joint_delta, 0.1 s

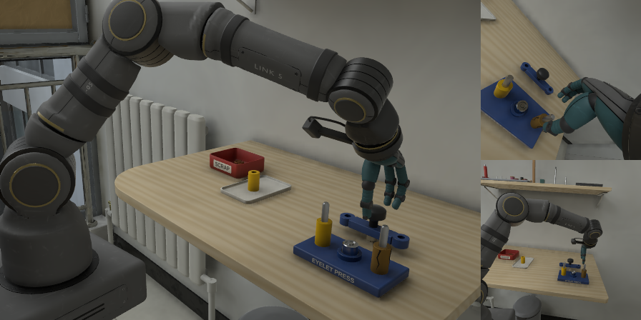R joints 31 32 -40 83 59 62 -81, 389 -395 976, 0 0 -100, 99 -14 0, 54, tips 13 6 105, 18 72 105, 4 72 106. Torso joints 495. Base. Camera -236 -632 1255, 73 60 -32, 64 -77 2

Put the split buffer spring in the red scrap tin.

R522524508481514504487501t500500500i500500500m500500500 B500500500
